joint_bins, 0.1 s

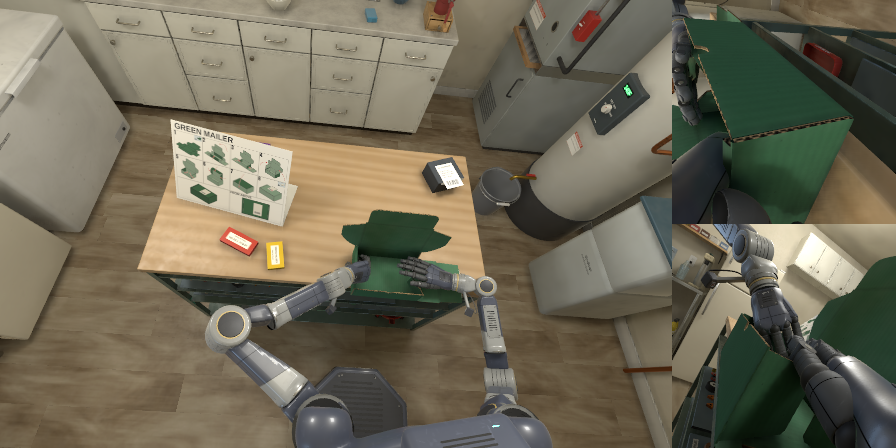R joints 48 41 -55 78 106 -77 -65, 496 -95 892, 1 64 -76, 26 74 62, 28, tips 51 106 74, 27 143 97, 4 154 102, -17 145 97, -39 123 85. L joints 48 100 -109 104 75 -24 -41, 545 117 909, 70 11 -71, 2 98 17, 17, tips 15 -30 124, 21 -60 124, 3 -64 125, -12 -64 122, -27 -67 109. Torso joints 515. Base. Camera 159 255 1972, 45 -6 -89, 5 -99 9

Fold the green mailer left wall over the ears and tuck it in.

128 128 129 128 128 128 125 74 128 128 128 128 128 128 128 128 128 128 128 128 128 128 128 129 127 129 128 131 130 126 41 128 128 128 128 128 128 128 128 128 128 128 128 128 128 128 128 128 128 128
